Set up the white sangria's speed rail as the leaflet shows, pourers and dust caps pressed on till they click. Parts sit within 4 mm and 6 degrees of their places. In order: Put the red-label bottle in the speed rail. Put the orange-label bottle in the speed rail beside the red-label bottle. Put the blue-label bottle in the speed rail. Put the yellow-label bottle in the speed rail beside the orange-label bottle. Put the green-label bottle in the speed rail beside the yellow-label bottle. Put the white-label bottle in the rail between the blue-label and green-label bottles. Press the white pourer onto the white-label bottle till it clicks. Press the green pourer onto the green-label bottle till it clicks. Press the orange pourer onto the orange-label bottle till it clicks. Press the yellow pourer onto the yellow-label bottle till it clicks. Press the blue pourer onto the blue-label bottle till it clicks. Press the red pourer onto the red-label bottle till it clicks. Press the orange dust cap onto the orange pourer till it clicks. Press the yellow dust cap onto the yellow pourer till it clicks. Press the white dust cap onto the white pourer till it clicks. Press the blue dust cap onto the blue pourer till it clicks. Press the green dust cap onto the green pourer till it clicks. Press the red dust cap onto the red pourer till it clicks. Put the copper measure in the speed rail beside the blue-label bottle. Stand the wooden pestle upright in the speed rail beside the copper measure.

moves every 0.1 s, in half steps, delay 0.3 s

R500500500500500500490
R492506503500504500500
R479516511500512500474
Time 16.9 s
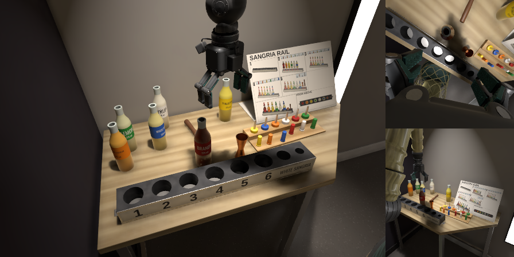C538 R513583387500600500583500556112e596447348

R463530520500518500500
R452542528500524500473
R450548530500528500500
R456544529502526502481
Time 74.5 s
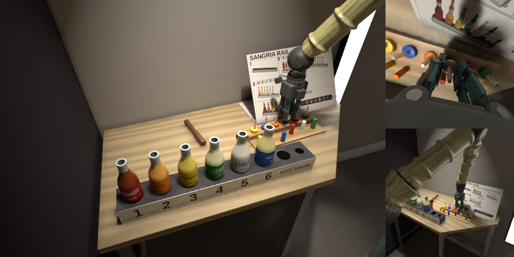C538 R585638444500600500594500533028e642487395

R453422446e491448455
R449428441
R446436437498502500500
R442440434
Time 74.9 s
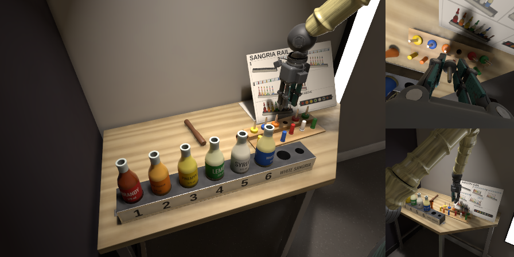C538 R578618436500600501595500533028e645474385

R439446430e476462463
R439452428e474466463
R436458427498502500500e468468464
R434464425e462470465
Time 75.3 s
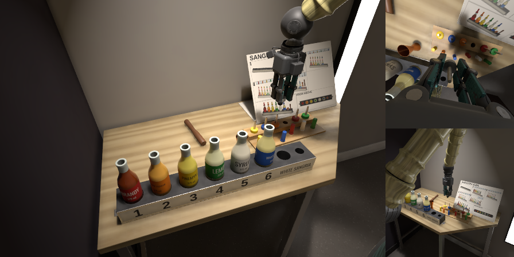C538 R566604422500600501595500532028e639463375

R432472423e457472468
R430478424e451474471
R430488422498502502500e445478472
R431494419e441482472
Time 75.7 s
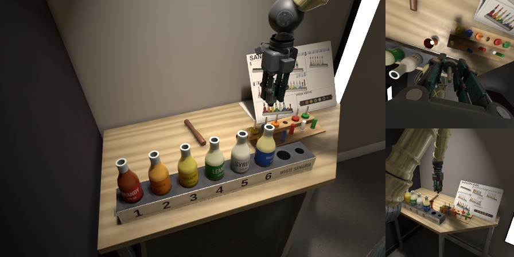C538 R552595406501600500595499531028e632455366

R433498421500502500500e440486475
R436500427
R449502445498502500500
R466502463
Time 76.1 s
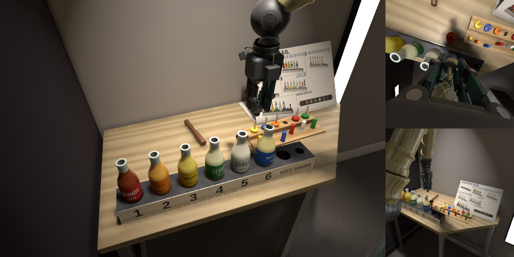C538 R537592388500600500595500530028e619450359

R481502479
R490502489
hold
R498500498
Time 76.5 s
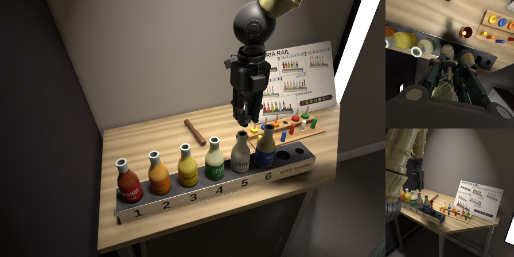C538 R527592377501600500596499529028e608447354

hold
hold
hold
R497512496500500502500
R497526494
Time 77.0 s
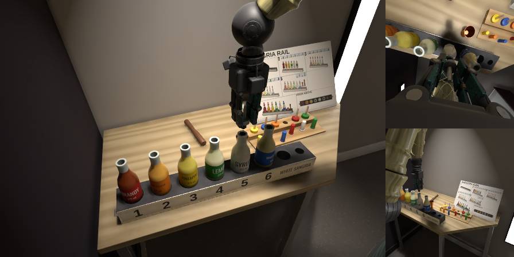C538 R526593376500600500596500529028e606447353

R499530496500500502500
R500526498
R502526498
R500528500e479510509
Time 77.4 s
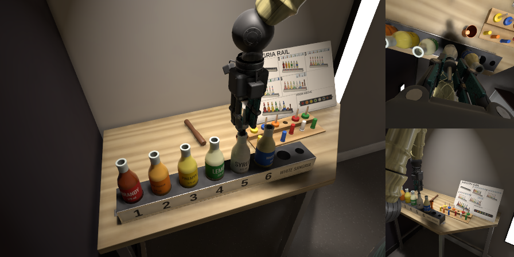C538 R526595376499600500596501529028e604448354

R498528500e481510511
R500522500e485508506
R500520500e487508506
Re491506505
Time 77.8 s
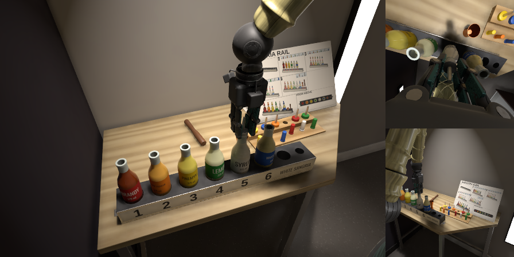C538 R526602376499600500596501529028e600450356

R500512500
R500504498
R500500500
R500498500
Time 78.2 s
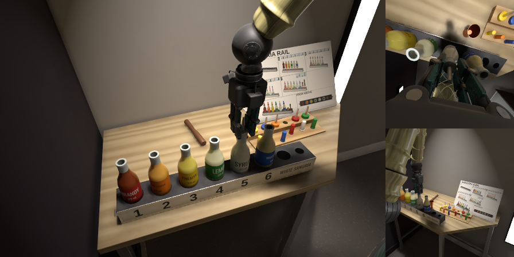C538 R526602376499600500596501529028e599450356

hold
hold
R500498498500500500518
R500496498
R500494500
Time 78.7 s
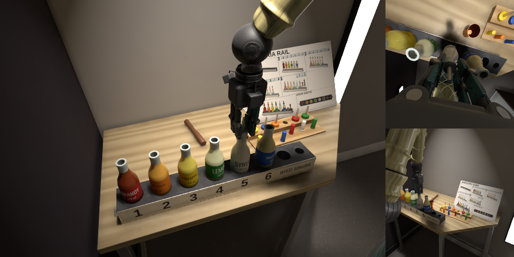C538 R526602376499600500596501529028e600450356

R500492500
R500470500e527492494
R502442500e549484487
R509416505e568478480
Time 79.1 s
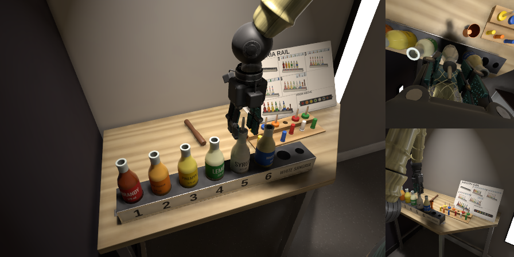C538 R526601376499600500596501529046e600450355

R517404516e580480480
R532418538e586490491
R547444560e582502506
R557486572500498500500e564514523
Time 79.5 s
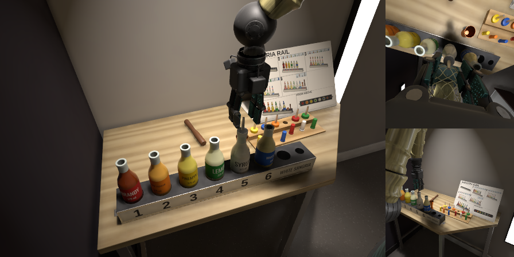C538 R526590376499600500596501529046e610447352

R562524578e546522538
R564544575e533528544
R564552573e529530542
R567552571502498498500e528530540
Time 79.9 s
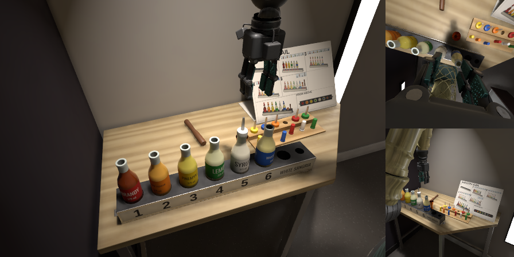C538 R536577388498600500596502530046e627447353

R569554568502498498492e530530538
R571554566
R571554566
R572552564e536534535
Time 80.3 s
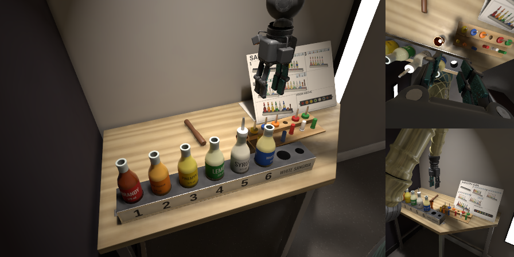C538 R549586402499600500595501530046e636453363

R574554562502498498500
R576554561
R576554561e539540533
R576552559500498500500
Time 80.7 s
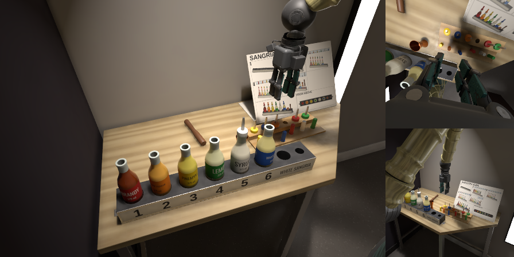C538 R566599419499600500595501531038e644461371

R576552559
R576556559
R573556558502498498500e532546527
R571554556e534548527
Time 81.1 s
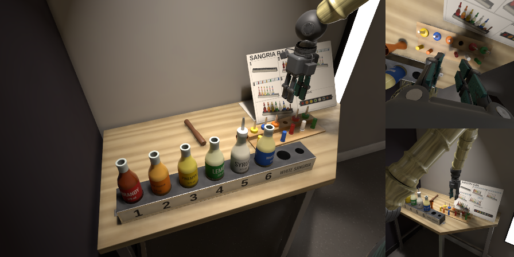C538 R583611432499600499595501532038e654471379

R569554552e530546526
R553544541e521536519
R534532525e510526515
R516518514e503514510
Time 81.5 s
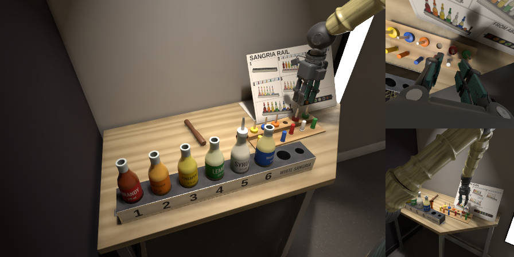C538 R598621444499600499594501533038e662481385

R507512505
hold
hold
hold
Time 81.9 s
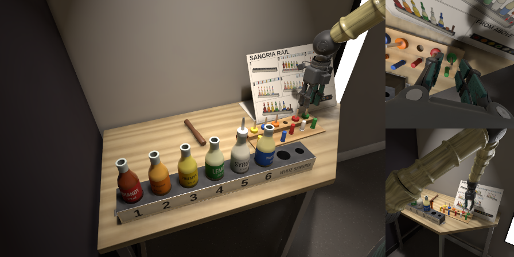C538 R608631452499600499594501533038e666488388

hold
hold
hold
R500516500
R500534502
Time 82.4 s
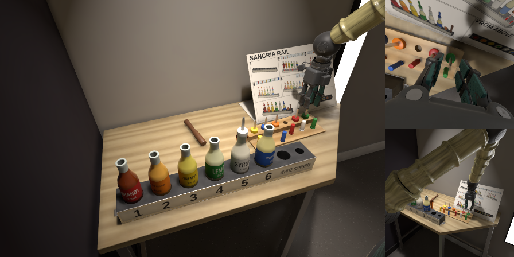C538 R609631452500600500594500533038e666488389

R501548504
R500554500e485528524
R500546498e489526522
R500532498e492518515
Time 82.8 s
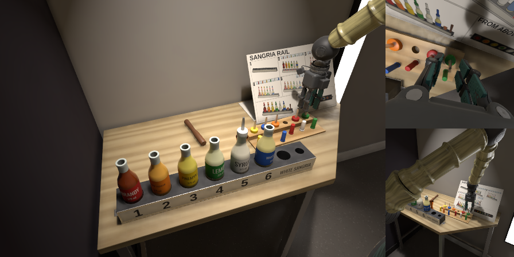C538 R609637453500600499594500533038e665490391

R500516498e495508507
Re498502502
hold
R500500498502500500462
